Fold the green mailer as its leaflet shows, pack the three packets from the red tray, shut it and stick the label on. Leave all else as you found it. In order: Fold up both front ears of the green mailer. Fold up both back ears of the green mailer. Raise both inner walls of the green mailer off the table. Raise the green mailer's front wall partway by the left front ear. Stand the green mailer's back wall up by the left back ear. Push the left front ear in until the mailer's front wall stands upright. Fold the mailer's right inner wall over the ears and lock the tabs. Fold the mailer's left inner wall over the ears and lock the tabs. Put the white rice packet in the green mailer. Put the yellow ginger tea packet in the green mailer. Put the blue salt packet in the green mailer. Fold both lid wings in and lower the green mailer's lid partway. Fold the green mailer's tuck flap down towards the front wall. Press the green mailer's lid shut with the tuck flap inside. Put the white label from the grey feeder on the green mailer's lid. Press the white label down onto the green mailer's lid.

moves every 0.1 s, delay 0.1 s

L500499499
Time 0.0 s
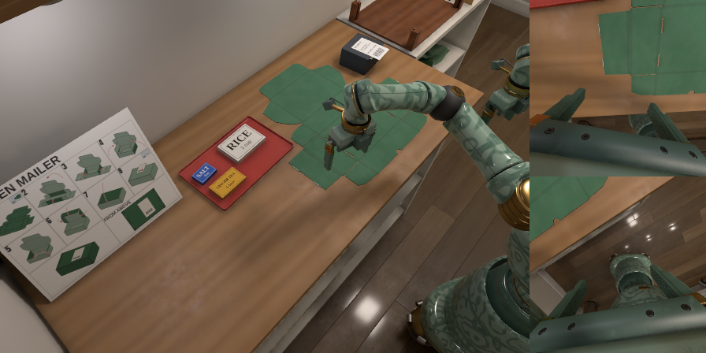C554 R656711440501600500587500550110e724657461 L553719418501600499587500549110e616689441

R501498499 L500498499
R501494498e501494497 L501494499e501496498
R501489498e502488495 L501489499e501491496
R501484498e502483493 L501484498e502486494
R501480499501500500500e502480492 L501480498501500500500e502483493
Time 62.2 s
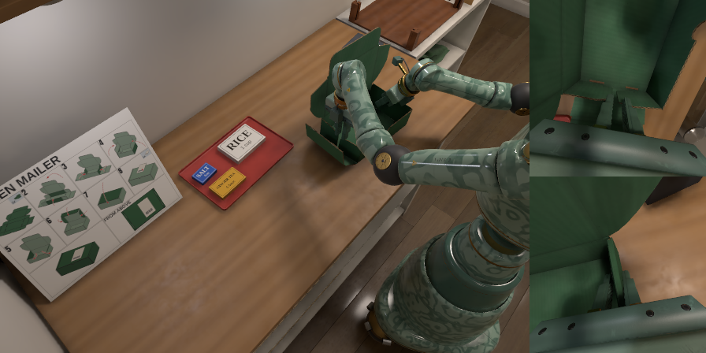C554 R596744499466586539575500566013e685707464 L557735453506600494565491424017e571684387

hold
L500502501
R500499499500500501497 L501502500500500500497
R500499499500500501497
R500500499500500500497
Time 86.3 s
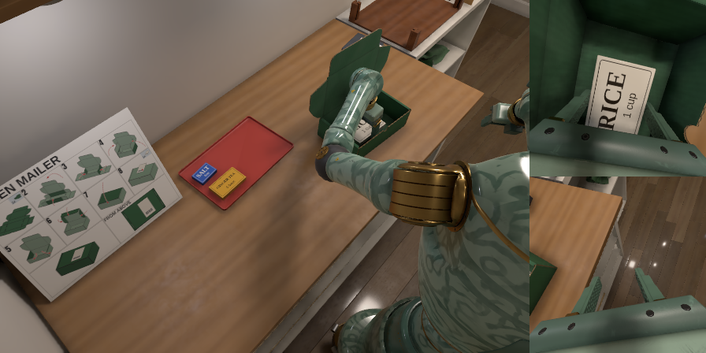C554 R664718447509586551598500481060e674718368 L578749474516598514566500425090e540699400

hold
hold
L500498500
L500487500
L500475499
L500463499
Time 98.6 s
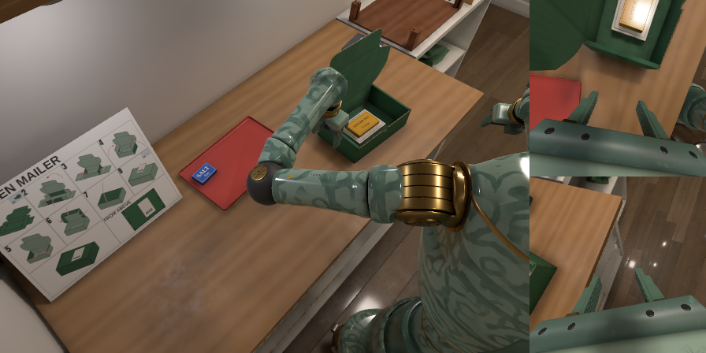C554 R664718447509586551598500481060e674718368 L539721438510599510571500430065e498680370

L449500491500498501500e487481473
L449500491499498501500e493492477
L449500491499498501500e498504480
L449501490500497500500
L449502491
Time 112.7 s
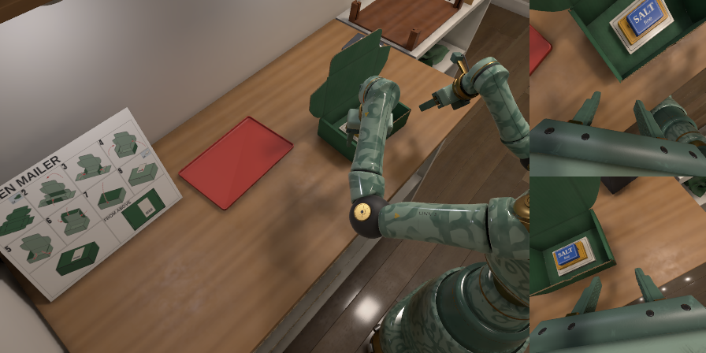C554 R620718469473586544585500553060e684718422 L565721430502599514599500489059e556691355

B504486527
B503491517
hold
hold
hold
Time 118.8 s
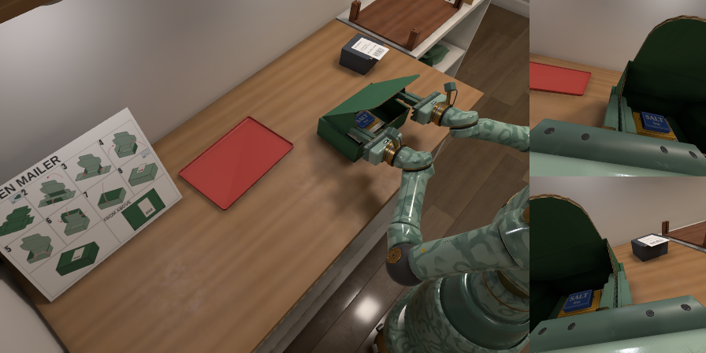C554 R604723485437515576577502564003e710722435 L562724449435515575575498566002e577713339

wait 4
L499501500500500499500
hold
hold
hold
R501501501500500499515
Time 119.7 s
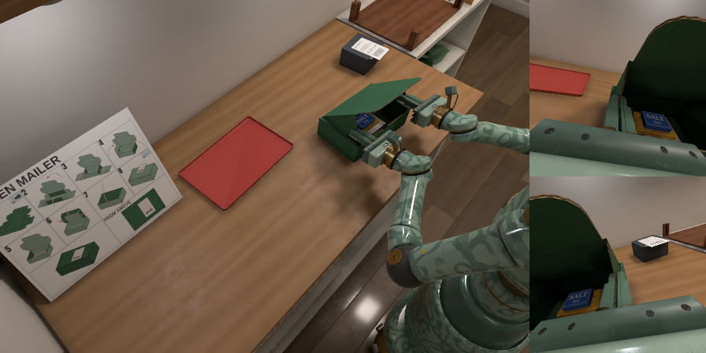C554 R605724485437513576577502564003e711723434 L562725449435513575576499565002e577714339

R503501499
R511499490
R519497481
R521496485
R520495497499500500500
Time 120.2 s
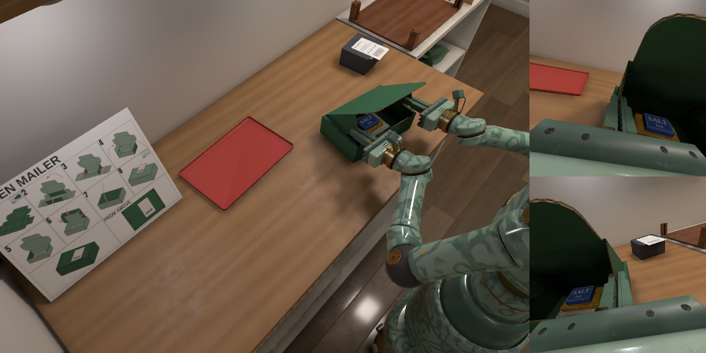C554 R610723480437514576577501564012e715724432 L563725449437514576577498564003e576713338

R518490507492497495500e517493515
R517482510486495491516e513489526
R514473506483497498500
R511468503483503508516
R509467502484507515500
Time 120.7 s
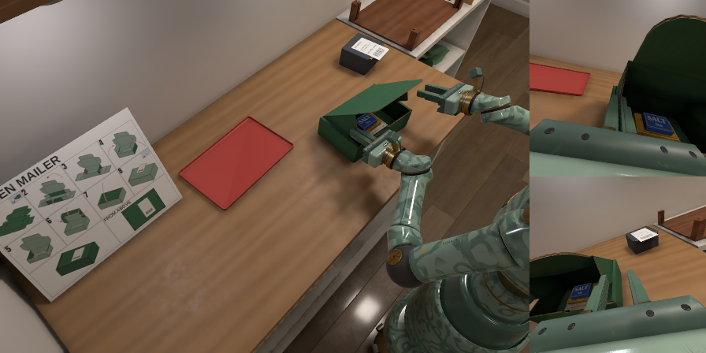C554 R619714482435532569575512566047e723721437 L562725449436513575576498565002e576714339

R507469501486509517517
R504473499486510518500e480508481
R499477496486510518516e475507478
R488485490487510518500e468507472
R479494484487510517513e464505467
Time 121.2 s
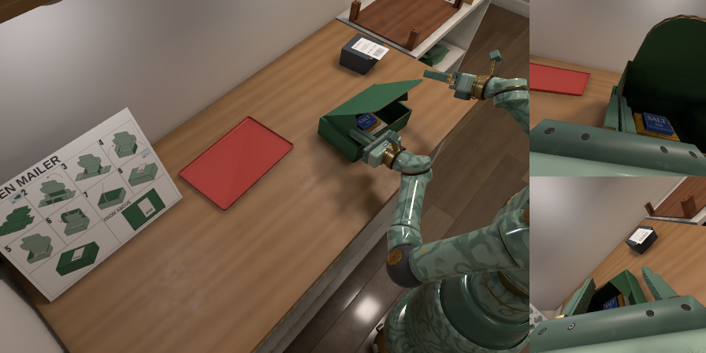C554 R621699482436530571573552544083e714725429 L562725449436513575576498565002e576713339

R472500480488509516500e464502465
R468501477490508513500e466499467
R466502475494505508500e472496482
R467504476498501503491e480495496
R481511485500500498500e493498501
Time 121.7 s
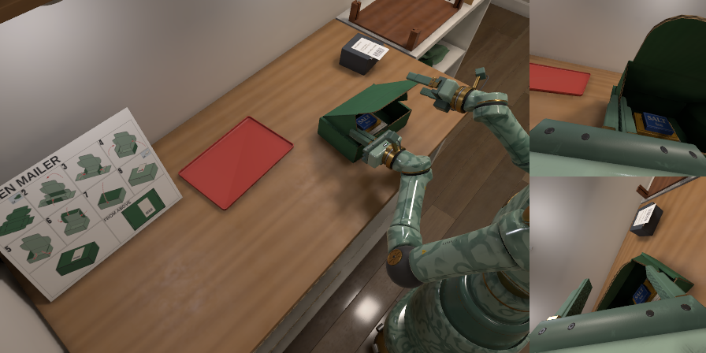C554 R605699470440529575564574523096e695725413 L562725449436513575576499565002e576713339

R495518494502500496483
R502522498506497496500
R504522498509493498497
R504522499509490500500
R503522501508489502500
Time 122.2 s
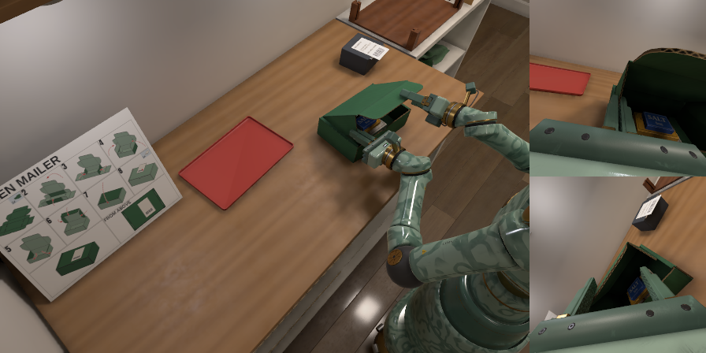C554 R602709466436524573564569534077e700726416 L562725449435513575576499565002e577713339

R500521502509489502500
R497521503509489501500e524496525
R494520504509488502500
R492518505508488503500
R495515505503493504500
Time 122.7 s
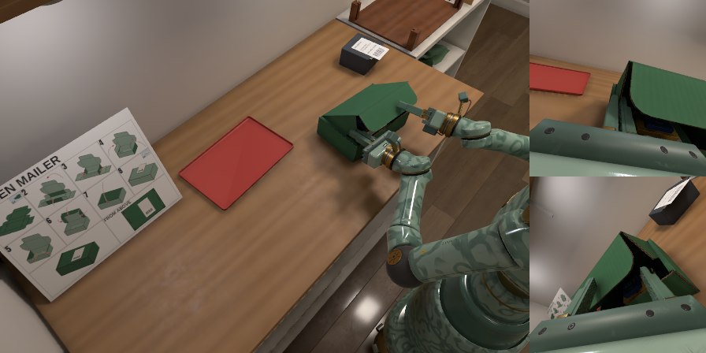C554 R600719468419506559548565559077e715725429 L562725449436514575576499565002e576713339

R498511505498498504500
R501510504494502505500
R502508504493504505500
R502505503
hold
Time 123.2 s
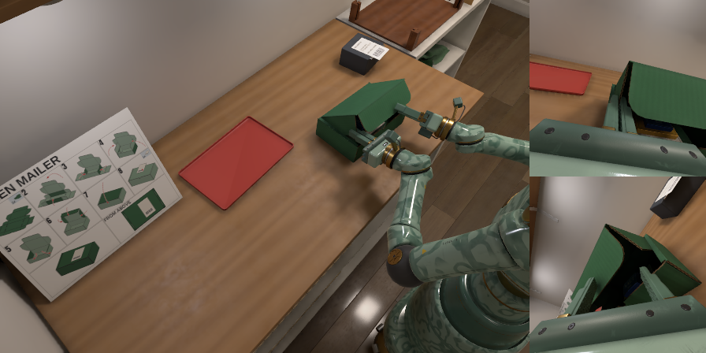C554 R599722470420502559542572555076e714726425 L562725449435515574575499566002e577714339

R501506502498501499500
hold
L501499500501501500516
R501506502
R501507501 L502499497
L509499488e500501490
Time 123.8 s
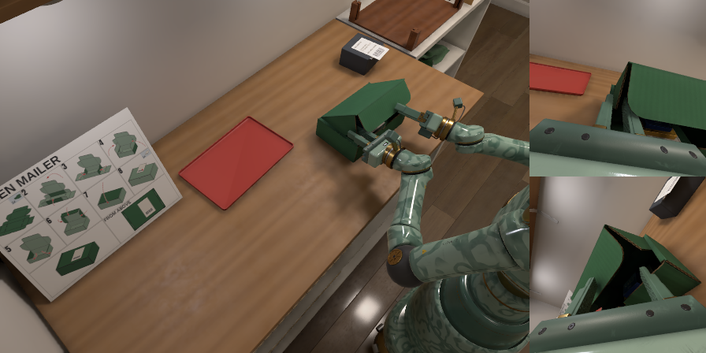C554 R599722470420502560542573554075e714726424 L562724449435514575575499566018e577713339

L515497479e502503484
R501507502 L511498479e501502482
L500498483499500500500e496499484
L493494487494501496500e489493487
L491488490489503492500e483488491
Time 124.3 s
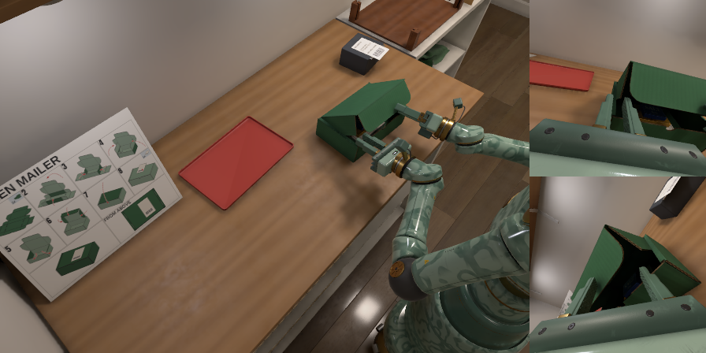C554 R600722470420501560542572555075e714726424 L566723440435515575576499565018e576714331

L491478494488504491500e481485498
L491469498488503492500e483485506
L492463503491502493500e487487515
L493460508493501495500e490489523
L496465518494502496500e493490532
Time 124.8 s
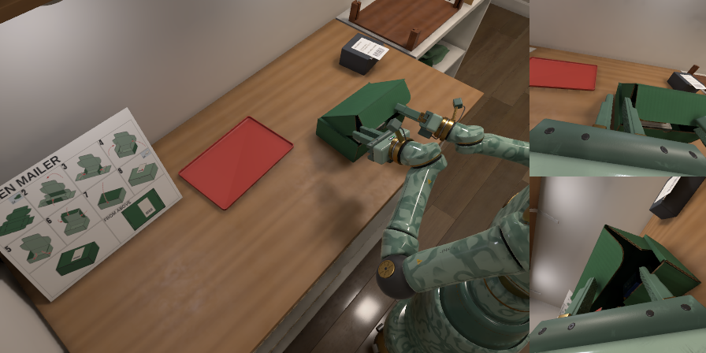C554 R600722470420501560542572555075e714726424 L562710437443538573579500561018e567707332

L499475529495504496497e496489536
L501490538496505497500e499489536
L504503542497507498500
L510515533497507498500
R500507502498501498500 L513520519498506498500
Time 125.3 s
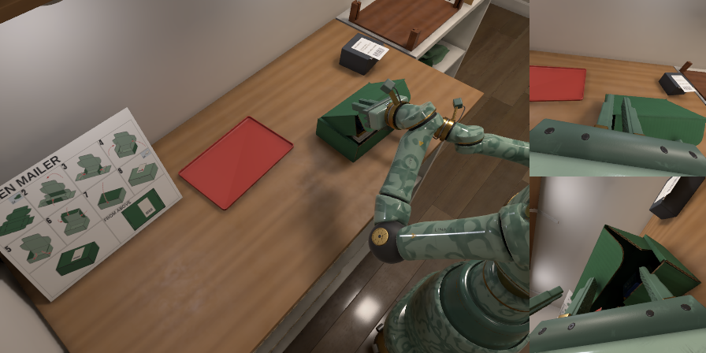C554 R600722470420502560542572555075e714726424 L562700453452547574584500554015e566701350

R498509502499504492500 L511518506
R495511503500507486500 L507512499
R494512503500507483500e484498504 L504508497
R495512502501506482500e483497503 L503508496499501500500
R495512501504505482500e483498500 L504510496
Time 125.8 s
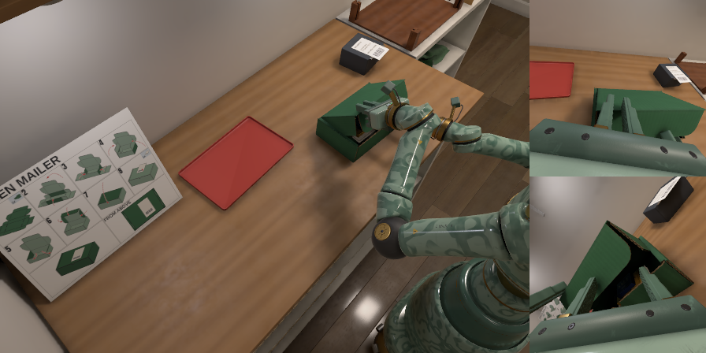C554 R598724470426512566557564552073e710726425 L567707457456549575587500550015e568703351

R495512501506504483500e484498499 L504510496
R496513500507501484500e489498502 L504512495
R497513499507499486500e494498505 L505513495
R498512499507497488500 L506517494
R498512499506495490500 L507523493
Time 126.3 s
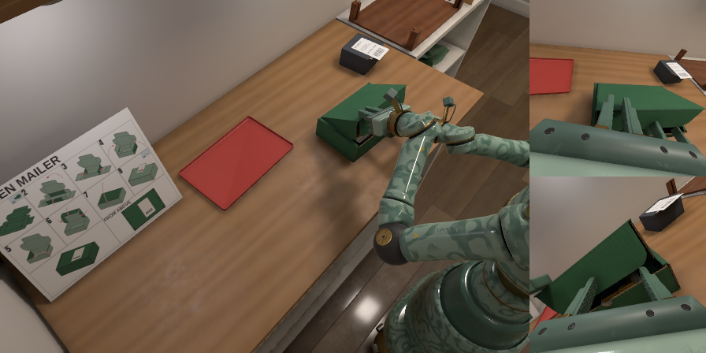C554 R596726469433522571573538557074e704725426 L569711455456548576587500550014e569705348

R497511500505493492500 L507529493
R496510502504492495500 L506534494
R496500505498502502500 L496502504499500499500
hold
hold
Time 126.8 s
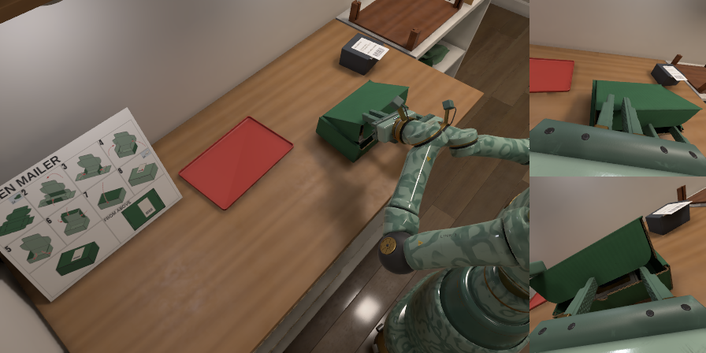C554 R596727468433522570574528562076e704725427 L570710453455543578586498551015e570707346

hold
hold
hold
R500503500
R501505499 L501501499
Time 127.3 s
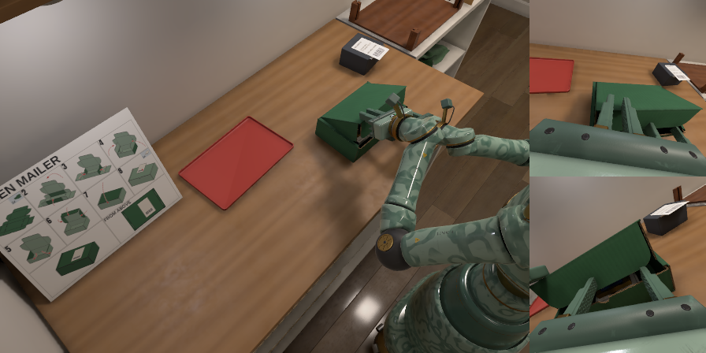C554 R596727468432522570573528562076e704725427 L569711454456545577586499550015e570707346

R501507499
R500508500498502500500 L501502500
R498509502497504500500 L500502500
R498509503497506500500 L500503500
R497509503496507500500 L501503499
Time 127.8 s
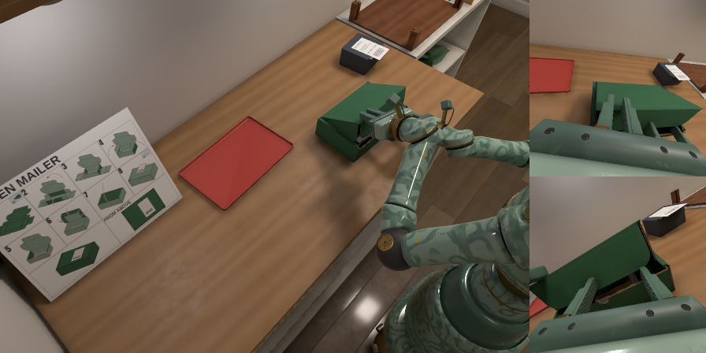C554 R596727468435520573575528560076e702725425 L569711453455545577586499551015e570707346

R497508503496507500500
R498508503496505501500 L501504500
R498508502495503502500
R498508502495503501500
hold
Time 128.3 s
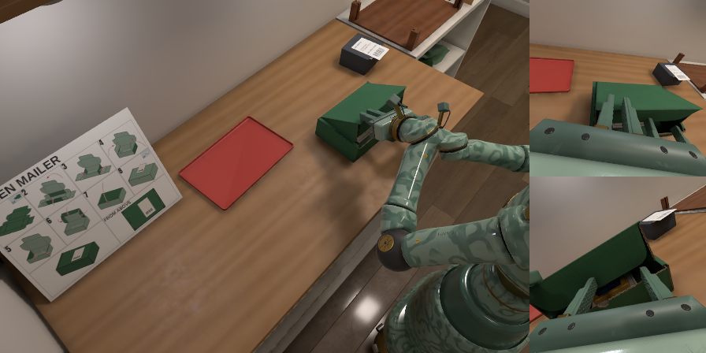C554 R595727469441520578580527554076e699725422 L570712453455545577586499551015e570707346

R499508501495501502500
hold
hold
R499508500495500502500 L501507499496500499500
R499508500495499502500 L502512499493500498500
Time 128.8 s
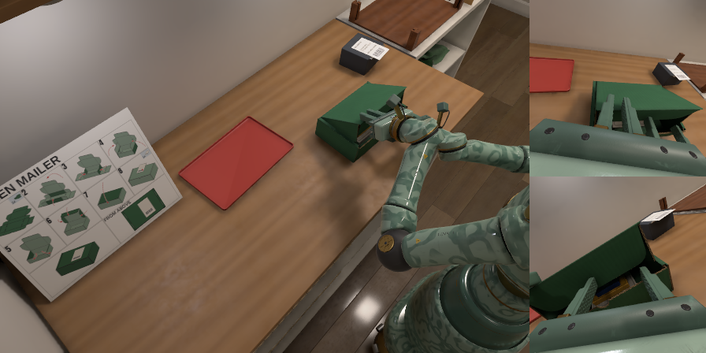C554 R595727470442520579581526553076e698725422 L570712453455545577586499551015e570707346

R500508499495497502500 L503515498494500498500e501500502
R501508498495495502500 L504516497e501501498
R501507497495494502500 L504517496
R501506497495494503500e512499510 L504517497
R501501498495496503500 L502514498
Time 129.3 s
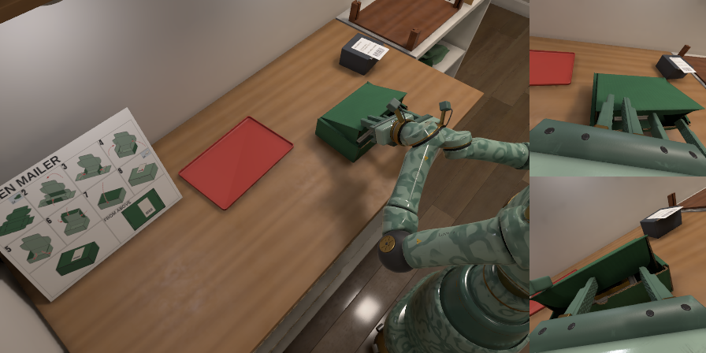C554 R596728468435521573576525560074e702725425 L571717452455549575586500551015e571708345

R503496498 L501512499
R508491495 L502517498
R514489493 L504522496
R521492494 L503520496
R526494499499501500497 L502520497
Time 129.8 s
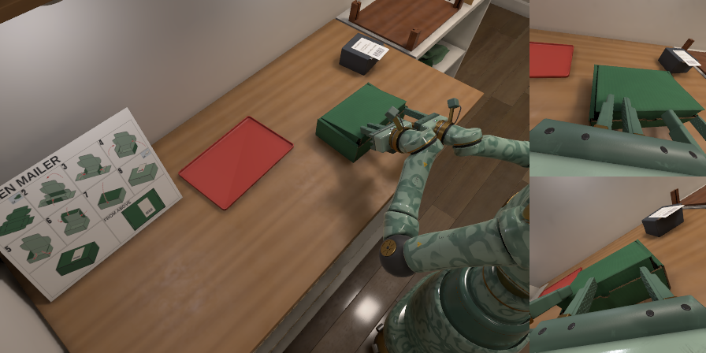C554 R600724466433522571574529561076e707725426 L572724451456550574586500551015e573709343

R525491508504499496500 L501515499
R522488516510497492496e522493523 L501509500
R521486520512497490500e522490529 L500506500
R521486520512497490497 L500505500
R521486520513496490500 L500504500
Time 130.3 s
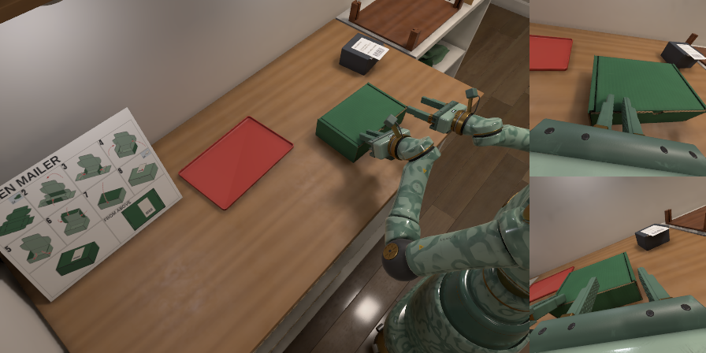C554 R613719472433521571574511567066e719723433 L573730450456551574586501551015e574711342

R520487521513496489494 L500501500
R514491526515496486500 L500487500e496496503
R508496532518496483495 L500472500e494494506
R506499534520495481500 L500465500e495494508
R506499534520495481494 L500468500e497495509
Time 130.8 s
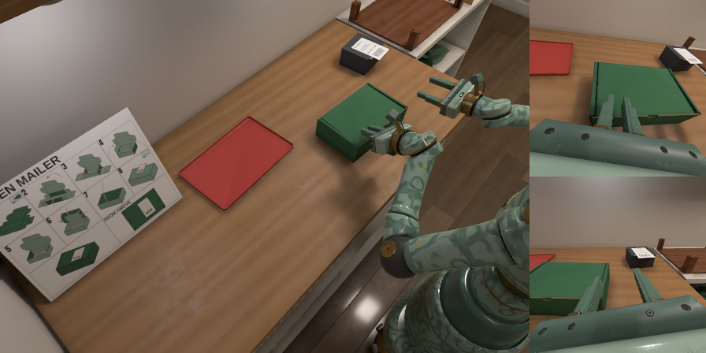C554 R621714486432518571565472570055e729714448 L573723450456551574586500551015e573710343

R506499534520495481500 L500480500e498496506
R505499533519495481494 L500493500
R506499533519496481500
R506500534520496481494
R506501533520495481500
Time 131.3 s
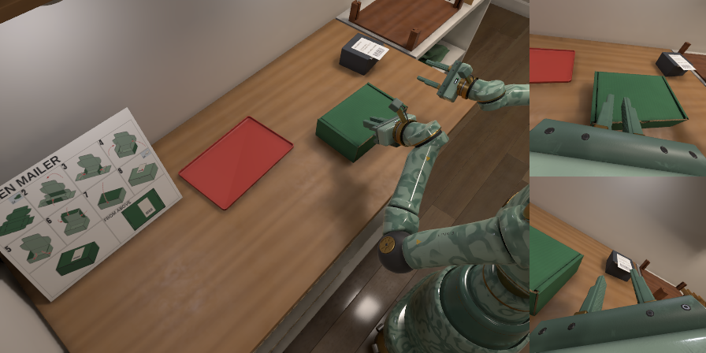C554 R624714505431516571541427555037e733701462 L573716450456551574586501551015e572708345

R506503533519495481495e502477517
R506508533519495481500
R506511534520495481494
R506513533519495481500
R506512530518496482500
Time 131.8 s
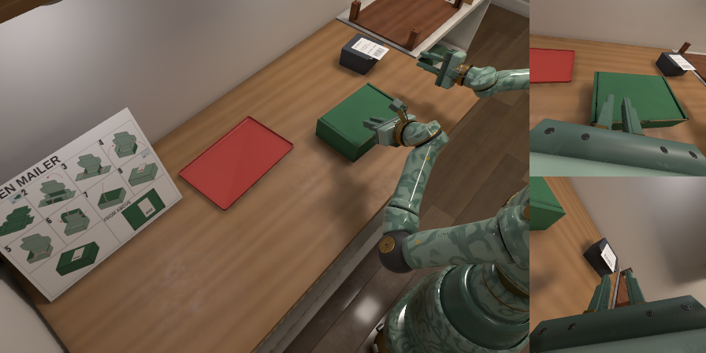C554 R627718524430514570505403525026e733691469 L573716450456551574586501551015e572708345

R504508518511497488500
R501503506
hold
R500499499
hold
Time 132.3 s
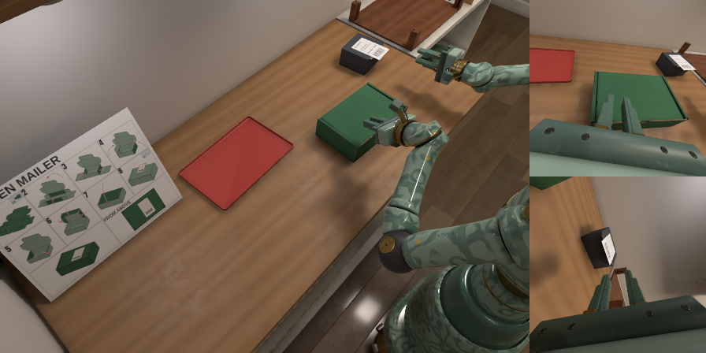C554 R628721530429515569490401511026e731689471 L573716450456551574586501551015e572708345

hold
B502498502
B506493507
B512487514
B518482521
B522478525
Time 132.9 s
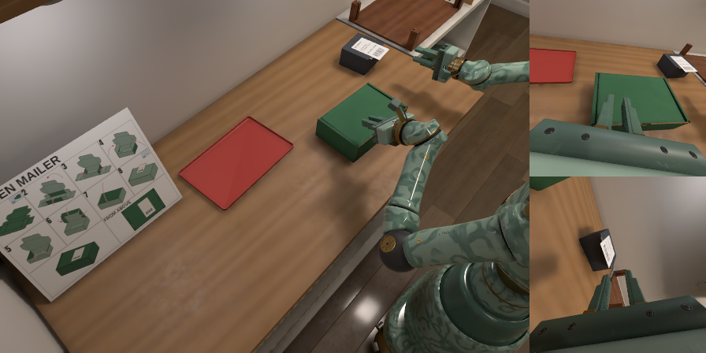C554 R625721533428515568490401511026e729689476 L571716452454551573585500553015e572708347

B522477525
B520479523
B516484518
B510490511
hold
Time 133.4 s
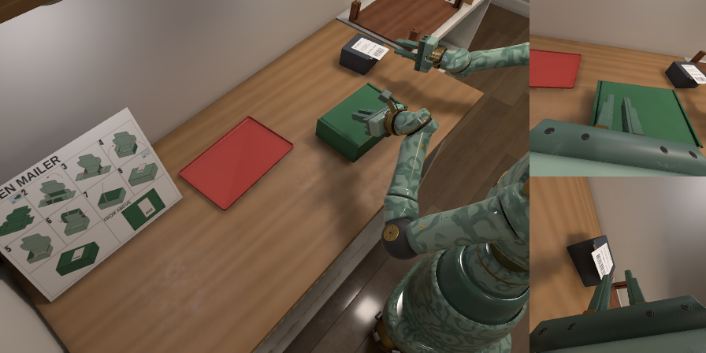C554 R610722544422515561489401511026e720689497 L564716459448551569580501560015e575708354

hold
hold
hold
hold
hold
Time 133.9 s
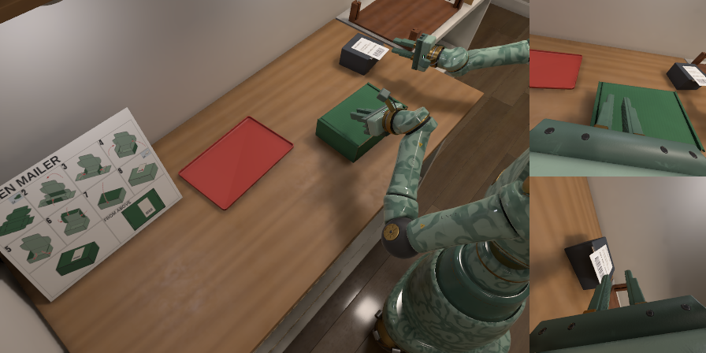C554 R610721544422515561489401510026e720689497 L564716459448551569580501560015e575708354

hold
R498508500 L498499499495505498503
R495517501501500500500 L496500498491511497506
R494521500 L495500497489513496500
R494520500 L495499497489513496504
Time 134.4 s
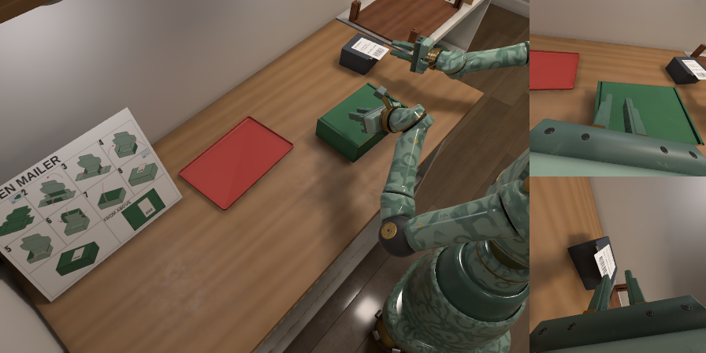C554 R609725545422514561489401510026e718691496 L564716458454556569584503554021e572705353

R493517503501500499500 L496498497489513496500
R490514507501500499496 L496498496489512496504
R486507510 L495499496489512495500
R485502510 L495499496489513495503
R491500506 L496498496489513496500
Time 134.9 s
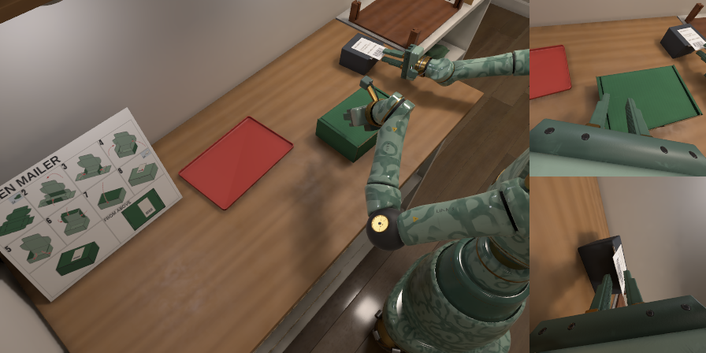C554 R602733548422514561489401508022e707696493 L561716456478575563596504529032e562693353

R498499502500500500478 L496498496489512496504
L496498495489512496500
R501502500 L496498496490512496500
R501497500 L497499498494508497500
R503489499
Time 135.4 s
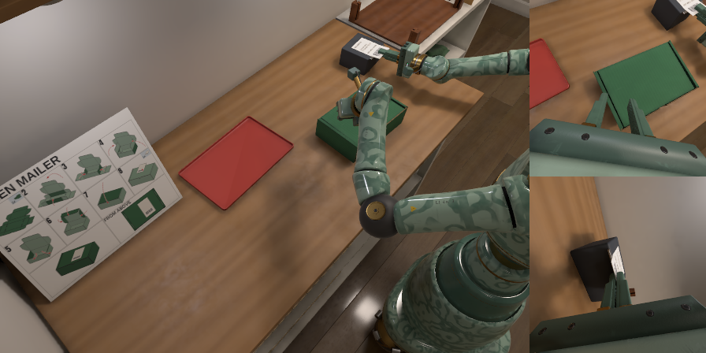C554 R601732549422513561490401508000e706696493 L559715454496586551600501507036e559686356

R509477494500500500500
R517470487e527482512
R524468481e534479511
R525471477e534482507
R512482467500501500500e520494501
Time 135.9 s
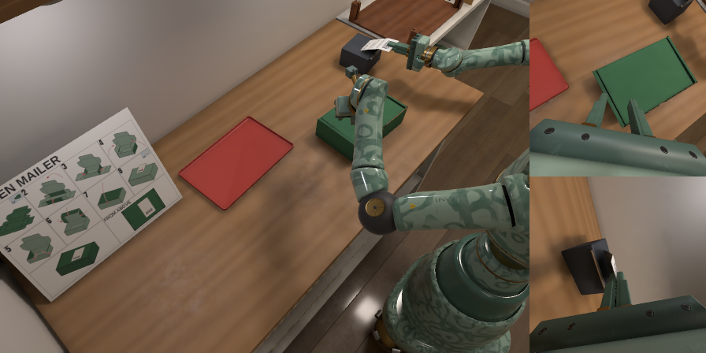C554 R608721544422514561489401509000e717689497 L559715454498587550600500505036e558685357

R497493458500503500500e501508496
R490498454500504500500e491515493
R489499452501504501500e488518490
R490498453501503501500e485521488
R491499453500503500500e483523486
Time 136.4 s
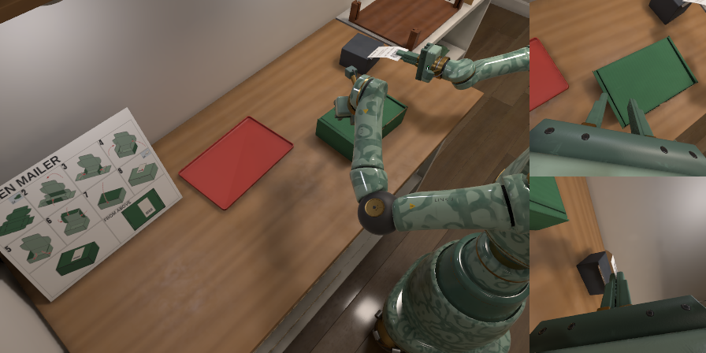C554 R608716523425514565489401509000e719692495 L558715454498587550600500505036e558685357

R490499453500504500500e481524483
R489498454500504500500e478524480
R490498454500504500500e478525477
R491499454500503500500e477525474
R491499454500503501500e477523472
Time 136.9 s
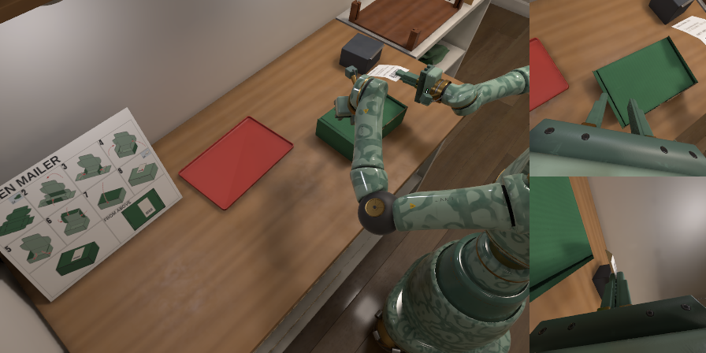C554 R603715498430514570489401510000e709705485 L558715454498587550600500505036e558685357

R491499459500503501500
R494499474500502500500
R498500490
R500500498
hold
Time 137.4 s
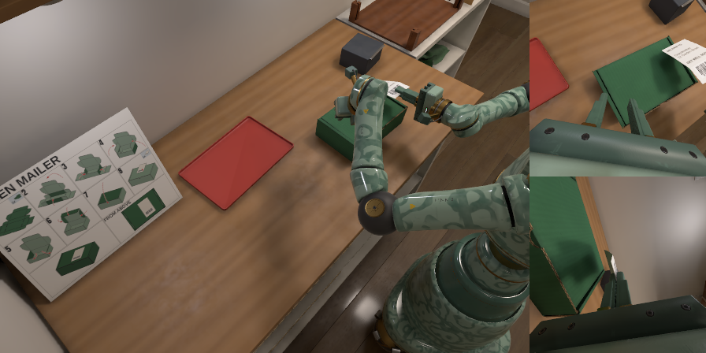C554 R599715481432514572490401510000e700713474 L558715454498587550600500505036e558685357

hold
R487502491 L504501511
R473505482 L508503524
R468506478 L509505528
R471507479500500500500e469501482 L509504528
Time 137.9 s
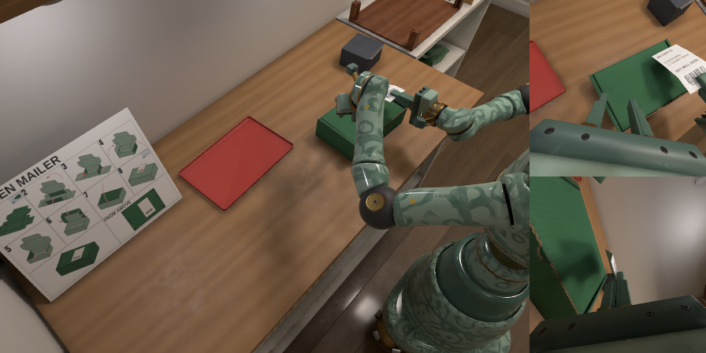C554 R593716477433514572490401510000e694715470 L560716459498587550600500505036e560686362

R482510487 L510504527
R494514495 L510504527
R501515499 L511504528
R503513499 L512505527
R502512498 L514508524
